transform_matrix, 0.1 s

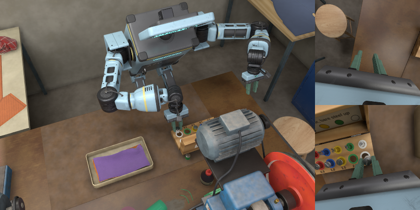R 559 -98 75, 25 0 -97, 0 -100 0, 23. L 511 361 113, 26 0 -96, 0 -100 0, 32. Base. Camera 1249 -464 1239, -58 22 -78, 37 93 -1
right matrix: 0.967 -0.003 0.254 0.559 -0.002 -1.000 -0.005 -0.098 0.254 0.004 -0.967 0.075; gripper: 0.023
left matrix: 0.965 0.003 0.263 0.511 0.004 -1.000 -0.001 0.361 0.263 0.002 -0.965 0.113; gripper: 0.032
base: 0.000 0.000 0.000

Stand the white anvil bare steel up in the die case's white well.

right matrix: 0.966 -0.005 0.258 0.566 -0.004 -1.000 -0.003 -0.089 0.258 0.002 -0.966 0.059; gripper: 0.000
left matrix: 0.965 0.003 0.264 0.511 0.004 -1.000 -0.002 0.360 0.264 0.003 -0.965 0.113
